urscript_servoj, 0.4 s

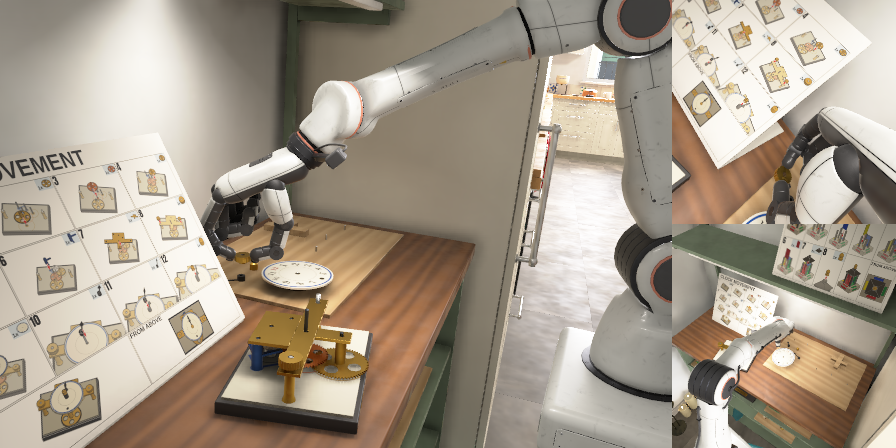R joints -14 11 105 19 28 -45, 675 225 63, 7 2 -100, 86 51 7, 9, tips 24 44 154, 25 87 157, 9 63 92, -14 60 82, -31 59 74. Torso joints 392. Camera 184 930 390, 40 -87 -29, -90 -44 7
servoj([-0.2416, 0.1998, 1.8401, 0.3338, 0.4930, -0.7772])
rq_move(238)
set_thumb([0.024, 0.044, 0.154])
set_index([0.025, 0.087, 0.157])
set_middle([0.009, 0.063, 0.092])
set_ring([-0.014, 0.060, 0.082])
set_little([-0.031, 0.059, 0.074])
set_torso([0.392])

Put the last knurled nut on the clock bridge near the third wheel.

servoj([-0.1972, 0.1456, 1.8750, 0.5767, 0.8278, -1.5026])
rq_move(255)
set_thumb([0.024, 0.047, 0.153])
set_index([0.026, 0.083, 0.155])
set_ring([-0.015, 0.060, 0.082])
set_little([-0.030, 0.059, 0.074])
